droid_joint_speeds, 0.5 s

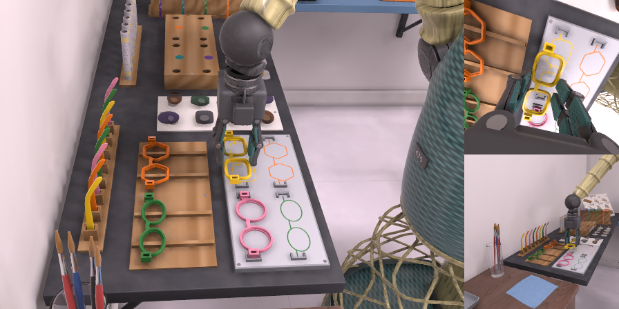R joints 158 0 29 118 -16 -43 130, 583 14 59, 1 1 -100, -100 1 -1, 49. Torso joints 422. Camera 695 738 640, -11 -77 -63, -99 9 6

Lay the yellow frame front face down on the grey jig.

[0.03, 0.05, -0.06, 0.13, -0.04, 0.09, -0.01, 0.61, 0.000]
